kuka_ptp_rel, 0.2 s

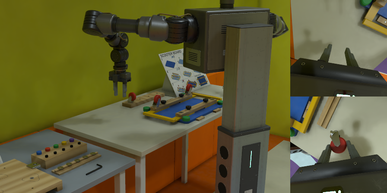R joints 80 57 -114 70 -40 28 48, 549 -461 78, 15 44 -89, 90 -44 -7, 49. L joints 98 50 -122 113 -64 -5 -88, 451 359 143, 0 1 -100, -85 -53 -1, 43. Torso joints 848. Base. Camera -1467 1195 727, 86 -44 -28, -46 -89 0

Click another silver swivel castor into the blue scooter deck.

R: PTP_REL {A1 3.76, A2 -11.87, A3 -10.68, A4 -12.55, A5 -9.79, A6 7.63, A7 -20.08}
R: GRIP(41.7)
L: PTP_REL {A1 0.05, A2 -0.14, A3 0.03, A4 0.05, A5 -0.09, A6 0.02, A7 0.20}
